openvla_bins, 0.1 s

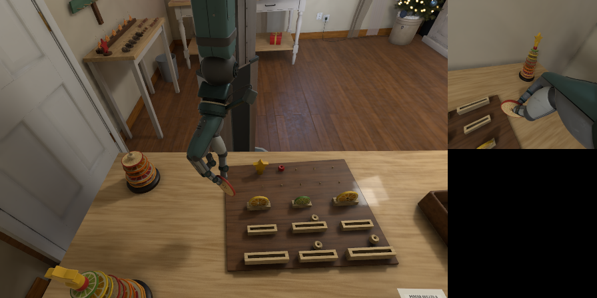R -9 65 502, 39 83 39, -78 53 -34, 0, tips 15 38 124, 16 53 125, 6 44 64. Base. Camera 564, -7 -70 -71

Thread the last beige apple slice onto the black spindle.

117 120 130 121 156 137 2 128 128 128 128 128 128 128 128 128 128 128 128
